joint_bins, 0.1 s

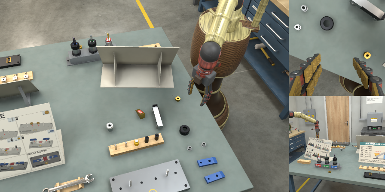R joints 9 31 21 66 0 63 23, 726 -114 174, -1 0 -100, -53 -85 1, 71. Torso joints 261. Base. Camera 1595 -202 1146, -63 -12 -76, -23 97 4

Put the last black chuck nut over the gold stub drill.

128 140 125 117 128 130 99 138 128 128 128 128
